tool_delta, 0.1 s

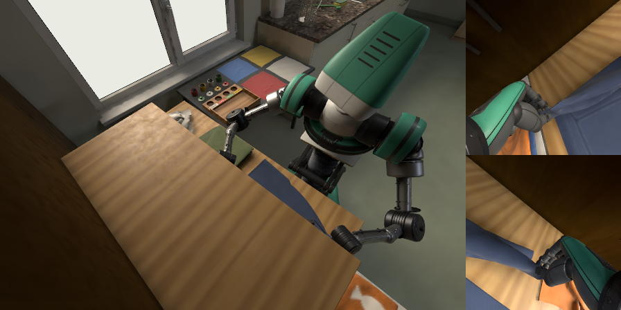R -122 840 358, 1 100 -1, -68 0 -73, 0, tips 17 36 124, 22 50 126, 5 46 125, -13 47 121, -28 49 109. L 199 833 84, -1 100 0, 69 0 73, 0, tips 16 -33 124, 22 -50 125, 4 -47 125, -12 -47 122, -28 -49 110. Base. Camera 949, -5 81 58, 100 6 0

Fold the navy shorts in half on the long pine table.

R500500501t504543475i496474486m501488493r500500500l500500500 L500500501500500500501t506455475i496527485m502513493r500499500l500500500 B500500500
